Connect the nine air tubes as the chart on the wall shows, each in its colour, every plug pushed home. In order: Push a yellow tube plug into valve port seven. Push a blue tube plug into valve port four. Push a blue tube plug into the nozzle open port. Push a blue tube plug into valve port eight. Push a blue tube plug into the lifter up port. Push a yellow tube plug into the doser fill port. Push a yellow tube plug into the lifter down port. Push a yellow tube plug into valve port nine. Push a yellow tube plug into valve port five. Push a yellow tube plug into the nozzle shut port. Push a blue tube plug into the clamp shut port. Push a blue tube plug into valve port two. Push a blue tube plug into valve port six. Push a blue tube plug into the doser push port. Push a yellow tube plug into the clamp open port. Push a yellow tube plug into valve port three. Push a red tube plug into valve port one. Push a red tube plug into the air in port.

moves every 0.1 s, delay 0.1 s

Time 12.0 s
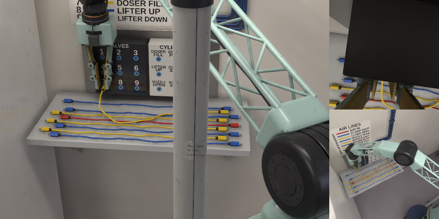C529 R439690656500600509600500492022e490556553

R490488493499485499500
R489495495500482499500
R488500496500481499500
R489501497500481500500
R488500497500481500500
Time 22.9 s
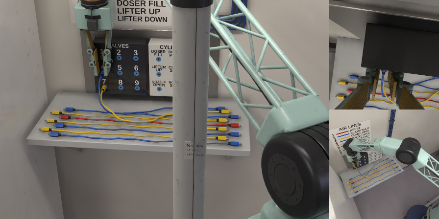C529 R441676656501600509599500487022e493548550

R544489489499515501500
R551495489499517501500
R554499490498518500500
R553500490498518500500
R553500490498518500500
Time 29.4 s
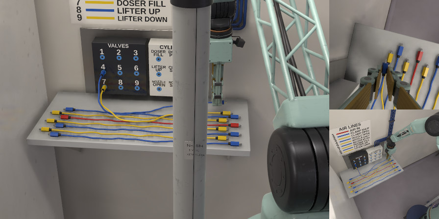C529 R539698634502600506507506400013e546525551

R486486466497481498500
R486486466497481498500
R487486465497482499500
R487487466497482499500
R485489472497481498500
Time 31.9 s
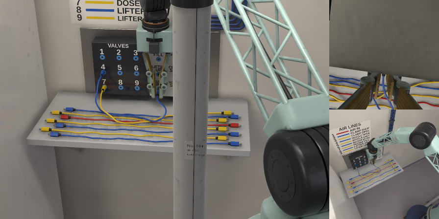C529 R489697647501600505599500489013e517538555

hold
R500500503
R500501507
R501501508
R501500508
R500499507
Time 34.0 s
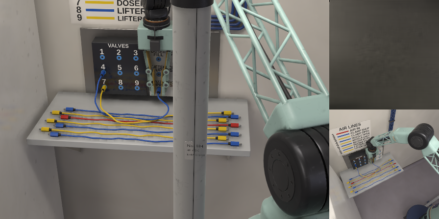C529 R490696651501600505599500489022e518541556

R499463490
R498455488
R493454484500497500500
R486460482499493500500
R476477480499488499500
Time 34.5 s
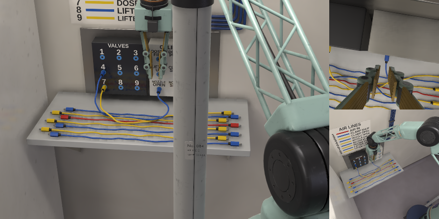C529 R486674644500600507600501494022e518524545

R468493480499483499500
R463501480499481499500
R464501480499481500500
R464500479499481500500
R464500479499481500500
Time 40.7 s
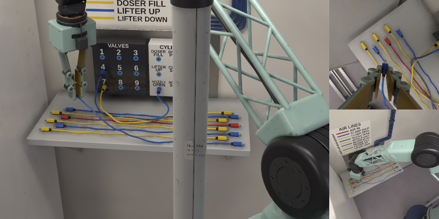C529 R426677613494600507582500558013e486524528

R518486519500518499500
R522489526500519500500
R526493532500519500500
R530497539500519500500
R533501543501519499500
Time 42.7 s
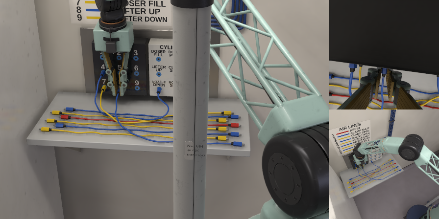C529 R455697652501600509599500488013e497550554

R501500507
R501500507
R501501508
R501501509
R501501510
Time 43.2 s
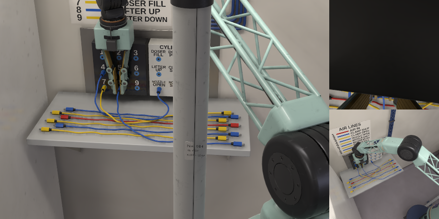C529 R455696655501600508599500488013e497553556

R500501508
hold
hold
R500501503
R500501501501500500514
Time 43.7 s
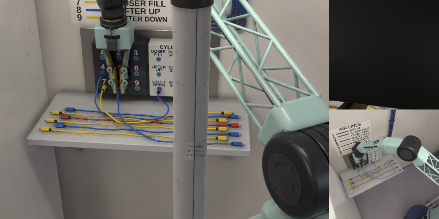C529 R455697656501600508599500488013e497554556

R500501500501500500509
hold
hold
hold
hold
hold
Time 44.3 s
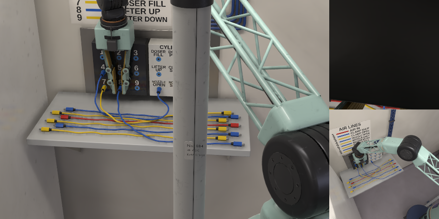C529 R455697656501600509599500488022e497554556

R500490498
R501481494
R511476486500504500500
R524480478499509500500
R537487473499514500500
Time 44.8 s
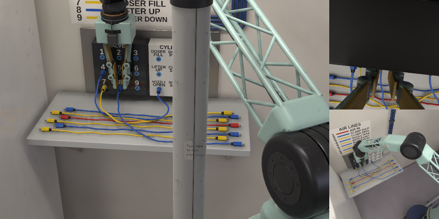C529 R460688650502600509598500482022e501542551

R543495471499516500500
R545501471498517500500
R546500471497517499500
R546499471497517499500
R545500471498517499500
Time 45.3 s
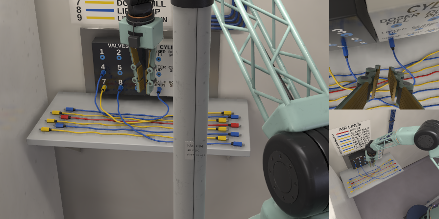C529 R484687634503600508588502452022e513525544

R546500472498517499500
R546500472497517499500
R546501472497518499500
R546500471498518499500
R546499471498517499500
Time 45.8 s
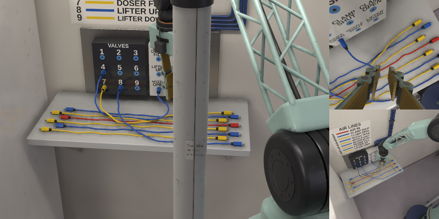C529 R508687618504600507567502426022e526513538

R547500472498517499500
R546501473497517499500
R546501472497517499500
R543502473498517499500
R540505473498518499500
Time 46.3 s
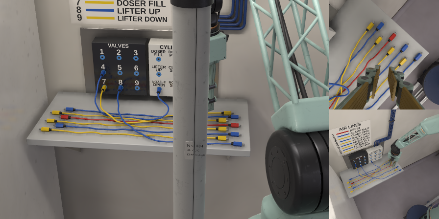C529 R530687603504600504543502410022e538506534

R533510477498519499500
R526513480498518500500
R520516481498518500500
R517517482499518500500
R513515485499516500500
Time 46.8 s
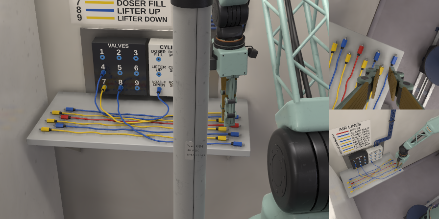C529 R546694591504600501509501400022e548505534

R511512487499513500500
R509509490499509500500
R506507493499506500500
R503503497500503499500
hold
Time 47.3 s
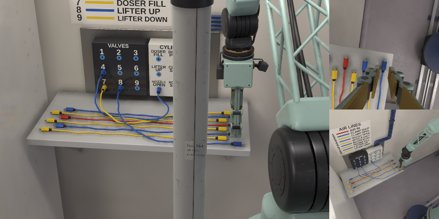C529 R550699585503600500490500401022e551507536

hold
hold
R499510501499501500500
R498519501500502500500
R498522502500502500500
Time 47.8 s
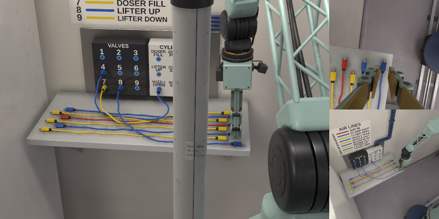C529 R550702585504600499488500401022e551508538

R498517500
R499513501
R500510500
R500505500
R500502500
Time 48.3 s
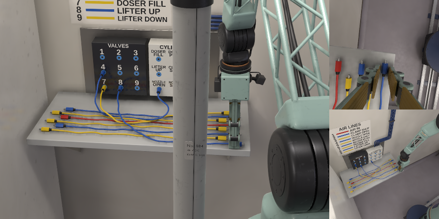C529 R550710586504600499487500401022e550515544

R500502500500500500478
hold
hold
hold
R500502500
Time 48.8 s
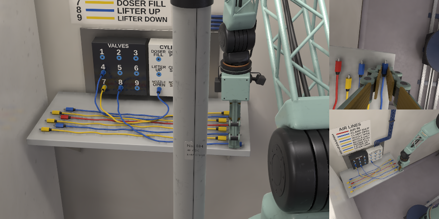C529 R550710586503600499487500401013e550515544

hold
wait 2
R500491499
R499480499500498500500
R495471504500493500500
R491470511500487499500
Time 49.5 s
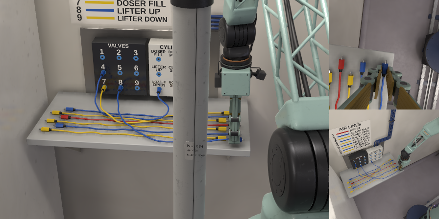C529 R549702586503600501492501400013e550509539

R489473514499483499500
R488477516499482499500
R488480518500482500500
R488480518500481500500
R488479517500481500500
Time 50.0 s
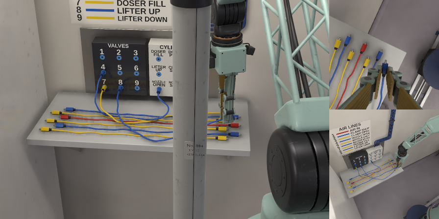C529 R543690594505600501522500403013e547505534

R488480518501481500500
R486483519501481500500
R482485521500481500500
R474490524500482500500
R467494527500482500500
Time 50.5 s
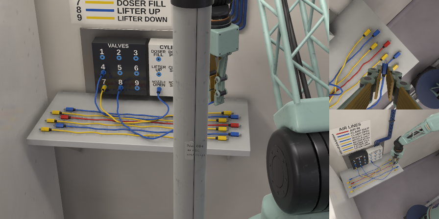C529 R535680605504600502556499417013e543503531

R462498529501481500500
R458500531501481501500
R457501532502481501500
R458500533502481502500
R457500532502481502500
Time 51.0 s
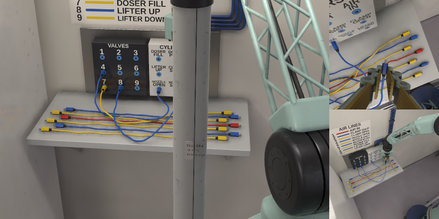C529 R513679622504600503582498443013e532511537

R458501533502481502500
R458501532502482502500
R461501532502482501500
R471504529502484501500
R483508524502486502500
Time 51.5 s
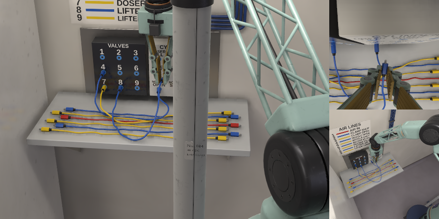C529 R491680641503600503597498477013e519527547

R494508518502490502500
R500506512502494502500
R501504506501497501500
hold
hold
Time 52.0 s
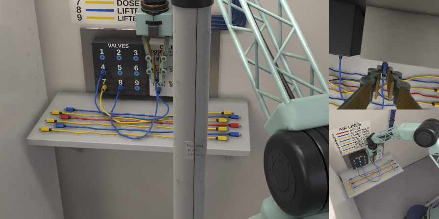C529 R489683647501600505599500489013e519531550

hold
R501500504
R501499507
R501500508
R500500507
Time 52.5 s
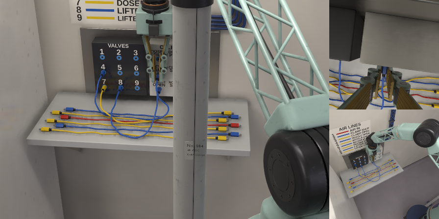C529 R490682649501600504599500489013e519533552

R500500507
R501501508
R501501509
R501501510
hold
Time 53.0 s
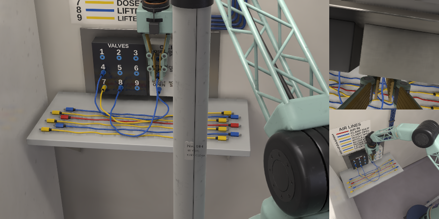C529 R490682652501600504599500489013e519535553

hold
R500501503503500500500
R500501501502500500514
R500501501501500500509
hold
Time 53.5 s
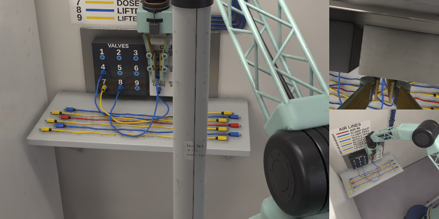C529 R490682652501600505599500489019e519535553

hold
R499499499
hold
hold
hold
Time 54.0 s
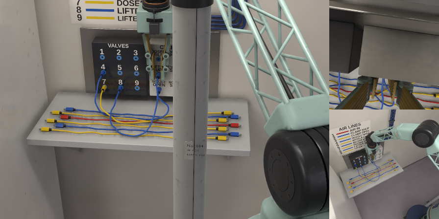C529 R490682652501600505599500488022e519534553

R500491497
R501481494500501500500
R507475491500505500500
R515478490499510500500
R523488490499515500500
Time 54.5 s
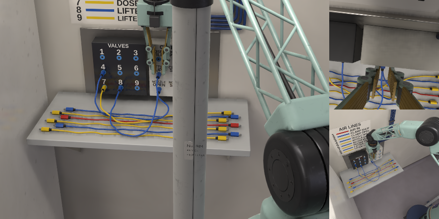C529 R492675649501600506599500483022e520529549

R526495491499518500500
R527500492499519500500
R528500493499519500500
R527499492499518500500
R527500492499518499500
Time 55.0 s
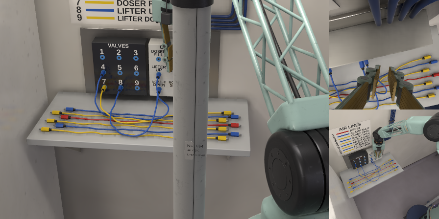C529 R507672644502600505585501448022e529521545

R528500493499519499500
R528500493499519499500
R528500493499518499500
R528500493499518500500
R528500493499518500500
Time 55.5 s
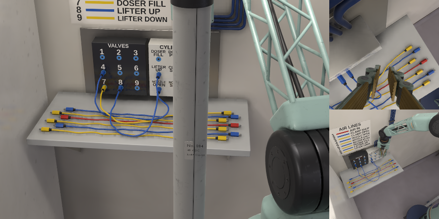C529 R521672640503600503564501424022e536518544

R529501493499519499500
R526505494500519499500
R526509495500518499500
R524519496499518500500
R521528498499518500500
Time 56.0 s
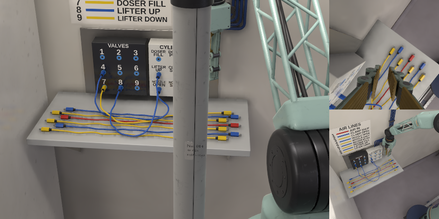C529 R537677636503600501530500405022e545517545

R520535500500518500500
R518538500500518500500
R516535500500516499500
R514529500500513499500
R510520500501509500500
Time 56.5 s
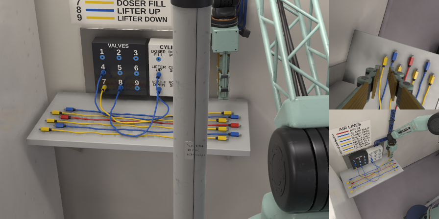C529 R546695636503600499499499400022e550527554

R506514500501506500500
R503506500
R501501500
hold
hold
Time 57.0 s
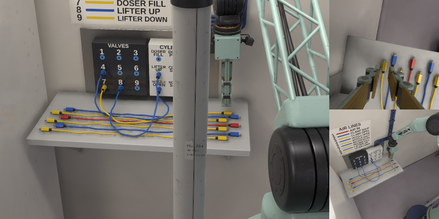C529 R548699636503600499493500400022e551529555

R498508501500501500500
R497516502
R498519502
R499515501
R499511500
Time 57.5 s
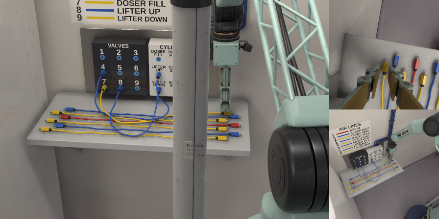C529 R547706637503600499492499400022e550534558

R499510500
R500506501
R500502502
R500503502
R500505500
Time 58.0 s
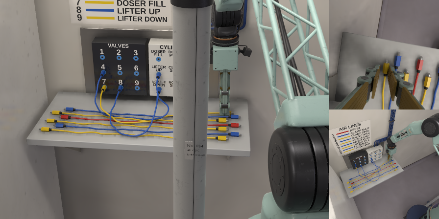C529 R547709637503600499492499400022e550536560

R500504500
R500503500501500500490
R500502500500500500490
R500502500500500499490
R500502500500500499484
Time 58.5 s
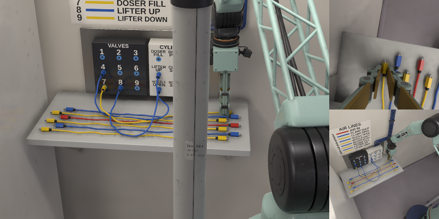C529 R547710637503600500493500400014e550536560

hold
hold
hold
hold
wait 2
R500492499
